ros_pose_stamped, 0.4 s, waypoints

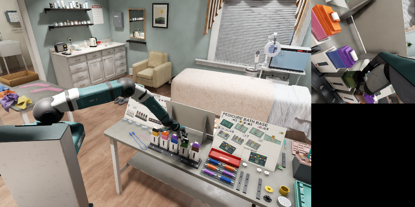R 322 -673 163, -28 -37 -89, 81 -59 -1, 9, tips 14 31 124, 15 64 125, 7 45 63. Base. Camera -642 -382 958, 88 -8 -46, -9 -100 1
pose: {position: {x: 0.3222, y: -0.6734, z: 0.1631}, orientation: {x: 0.865, y: 0.441, z: -0.214, w: 0.105}}
gripper: {position: 0.0091}
thumb: {thumb_x: 0.0142, thumb_y: 0.0307, thumb_z: 0.1239}
index: {index_x: 0.0153, index_y: 0.0644, index_z: 0.1248}
middle: {middle_x: 0.0065, middle_y: 0.0452, middle_z: 0.0629}
base: {forward: 0.0000, left: 0.0000, turn_left: 0.000}

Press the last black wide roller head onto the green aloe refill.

pose: {position: {x: 0.3220, y: -0.6734, z: 0.1628}, orientation: {x: 0.865, y: 0.441, z: -0.214, w: 0.105}}
gripper: {position: 0.0226}
thumb: {thumb_x: 0.0148, thumb_y: 0.0203, thumb_z: 0.1240}
index: {index_x: 0.0151, index_y: 0.0736, index_z: 0.1249}
middle: {middle_x: 0.0065, middle_y: 0.0447, middle_z: 0.0675}
